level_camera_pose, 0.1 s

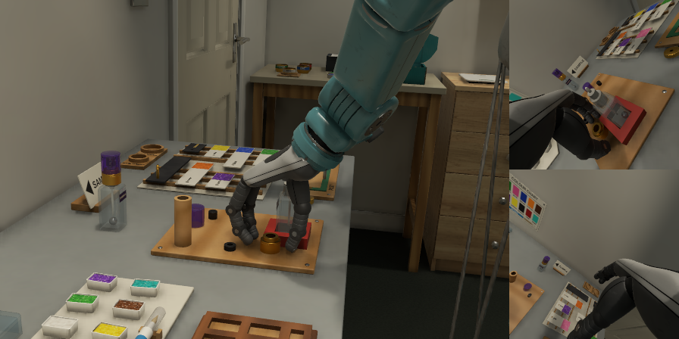R 30 -29 888, 0 100 0, -95 0 31, 96, tips 15 -12 123, 21 106 124, 4 106 125. L 33 305 689, 0 100 0, 90 0 -44, 44, tips 15 -18 124, 24 -77 125, 7 -77 126. Camera 332, 1 29 96, 100 -4 0
R508493472500600500405500531096t500500500i500500500m500500500 L508576422500600500590500456044t500500500i500500500m500500500

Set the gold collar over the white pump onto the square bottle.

L508577422500600500590500456044
